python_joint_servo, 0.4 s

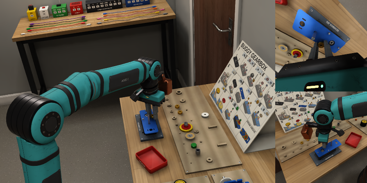R joints 13 4 103 0 72 1, 672 -137 64, 0 0 -100, 23 97 0, 20. Camera -427 -597 928, 77 36 -53, 37 -93 -10
arm.servo_j([0.219, 0.068, 1.803, -0.003, 1.265, 0.018])
arm.gripper.move(0.020)

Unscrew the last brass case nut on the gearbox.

arm.servo_j([0.219, 0.069, 1.803, -0.001, 1.264, -0.982])
arm.gripper.move(0.000)
